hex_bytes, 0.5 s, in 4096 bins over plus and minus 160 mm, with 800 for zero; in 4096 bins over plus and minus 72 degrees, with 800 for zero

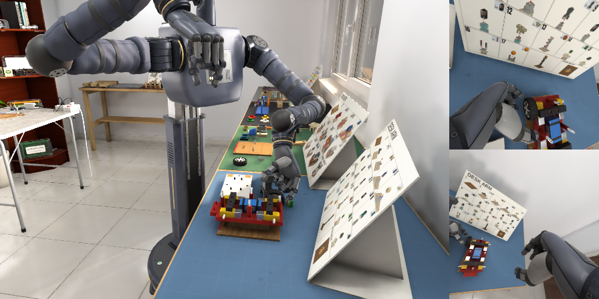R -39 72 643, 0 100 0, 83 0 -56, 16, tips 15 25 124, 15 69 126, 6 44 74, -10 40 66, -22 39 59. L 144 390 774, -59 48 -65, -70 -70 11, 53, tips 15 0 124, 15 -93 125, 6 -44 74, -10 -40 66, -22 -39 59. Base. Camera 1216, 0 33 94, 100 0 0

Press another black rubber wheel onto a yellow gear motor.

7FE801806800800800D4780080080080080080080080080080080080080080080093A9C36BD80080080071E800800800800800800800800800800800800800800800800800800
